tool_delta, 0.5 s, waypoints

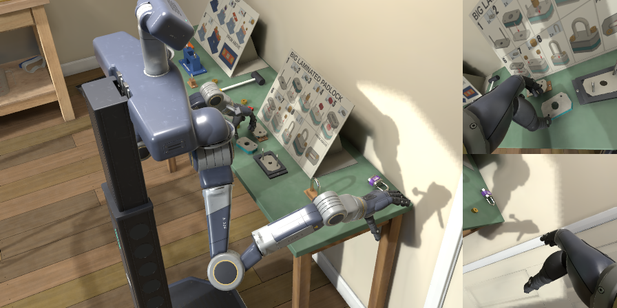R 372 1163 1080, 57 82 -5, 59 -37 71, 96, tips 15 -12 123, 21 106 124, 4 106 125, -13 107 122, -28 104 102. L -19 1279 1647, 3 100 -4, -75 0 -66, 56, tips 15 -11 124, 24 -82 125, 6 -82 125, -10 -40 67, -22 -39 60. Base. Camera 1346, -3 64 77, 100 5 0

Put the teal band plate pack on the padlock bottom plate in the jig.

Rt500500500r500500500 L518504501500494500501t500500500i500499500m501500500r500499500l500500500 B500500500
